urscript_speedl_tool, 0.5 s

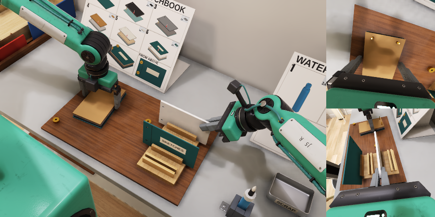R 167 662 509, -61 71 35, 49 0 87, 5. L -152 734 657, 0 100 1, 92 1 -40, 110. Base. Camera 771, 5 76 65, 100 -7 0

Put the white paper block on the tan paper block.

speedl(in_tool([0.038, 0.001, -0.038, 0.00, 0.00, 0.00]), a=5) # right
rq_move(254) # right
speedl(in_tool([0.000, 0.002, -0.058, -0.02, 0.03, -0.11]), a=5) # left
rq_move(0) # left
set_base([0.000, 0.000, 0.000])
